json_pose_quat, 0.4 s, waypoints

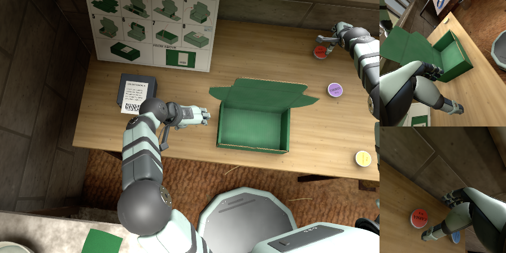R 648 -406 107, 0 0 -100, 77 -64 0, 77, tips 13 -6 105, 18 84 105, 3 84 105, -11 84 103. L 502 151 153, 0 0 -100, 9 100 0, 76, tips 12 5 104, 18 -84 106, 3 -84 105, -11 -84 102. Base. Camera 306 229 1040, 21 -8 -97, -31 -95 1
{"right": {"position": [0.648, -0.406, 0.107], "rotation": [0.001, -0.905, -0.424, 0.000], "gripper": 0.077, "thumb": [0.013, -0.006, 0.105], "index": [0.018, 0.084, 0.105], "middle": [0.003, 0.084, 0.105], "ring": [-0.011, 0.084, 0.103]}, "left": {"position": [0.502, 0.151, 0.153], "rotation": [0.000, -0.044, -0.999, -0.002], "gripper": 0.076, "thumb": [0.012, 0.005, 0.104], "index": [0.018, -0.084, 0.106], "middle": [0.003, -0.084, 0.105], "ring": [-0.011, -0.084, 0.102]}, "base": [0.000, 0.000, 0.000]}

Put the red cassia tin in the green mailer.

{"right": {"position": [0.653, -0.407, 0.053], "rotation": [-0.003, -0.901, -0.433, -0.004], "thumb": [0.013, -0.005, 0.105], "middle": [0.003, 0.083, 0.105], "ring": [-0.011, 0.084, 0.102]}, "left": {"position": [0.501, 0.151, 0.153], "rotation": [0.000, -0.051, -0.999, -0.004], "index": [0.018, -0.084, 0.105], "middle": [0.003, -0.083, 0.105], "ring": [-0.010, -0.084, 0.102]}, "base": [0.000, 0.000, 0.001]}
